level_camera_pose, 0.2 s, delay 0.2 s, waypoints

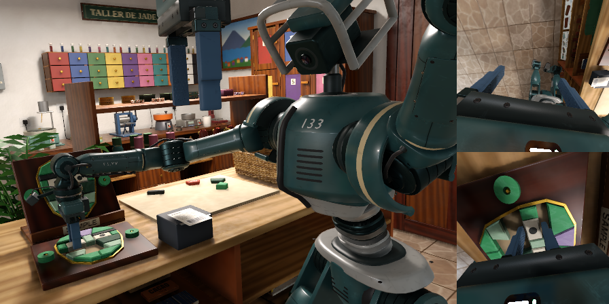R -431 399 911, 0 100 0, -56 0 83, 34. L -41 15 418, 0 100 0, -36 0 93, 110. Base. Camera 438, -1 19 98, 100 5 0
R392600478500600500444500583034 L490504354500600500464500593110 B500500500

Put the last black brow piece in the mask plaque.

R392598478 L490504355
